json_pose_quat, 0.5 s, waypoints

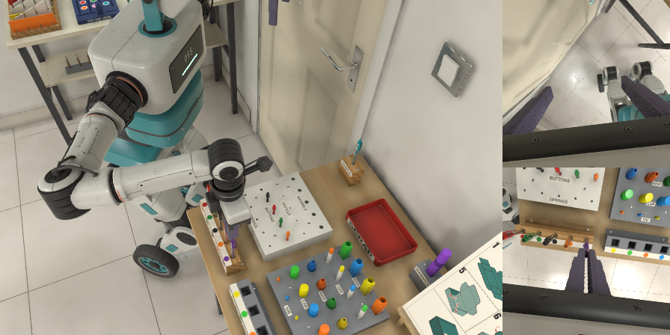R 418 -397 144, 0 0 -100, 66 -75 0, 6. L 316 307 285, 0 0 -100, 0 -100 0, 128. Base. Camera 618 -839 988, -20 59 -78, 95 33 0
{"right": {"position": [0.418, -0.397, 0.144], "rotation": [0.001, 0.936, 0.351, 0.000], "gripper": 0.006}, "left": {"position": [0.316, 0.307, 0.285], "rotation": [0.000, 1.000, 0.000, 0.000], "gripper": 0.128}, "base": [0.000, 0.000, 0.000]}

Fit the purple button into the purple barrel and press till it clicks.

{"right": {"position": [0.417, -0.398, 0.111], "rotation": [0.001, 0.936, 0.351, -0.001], "gripper": 0.000}}
